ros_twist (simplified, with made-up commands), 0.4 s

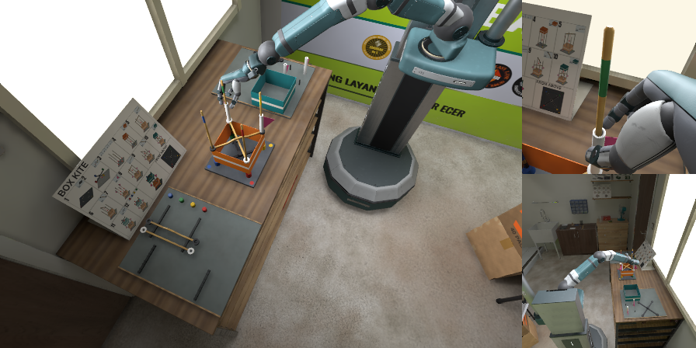R 516 -650 223, 56 -4 -83, -7 -100 0, 15, tips 15 25 125, 15 68 126, 6 43 71. Base. Camera 1161 -215 1076, -43 -21 -88, -38 92 -3

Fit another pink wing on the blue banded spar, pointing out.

twist: {linear: {x: -0.014, y: 0.001, z: 0.027}, angular: {x: 0.00, y: 0.00, z: 0.00}}
gripper: {position: 0.015}
thumb: {thumb_x: 0.000, thumb_y: 0.000, thumb_z: 0.000}
index: {index_x: 0.000, index_y: 0.000, index_z: 0.000}
middle: {middle_x: 0.000, middle_y: -0.001, middle_z: 0.006}
cmd_vel: {linear: {x: 0.000, y: 0.000}, angular: {z: 0.000}}
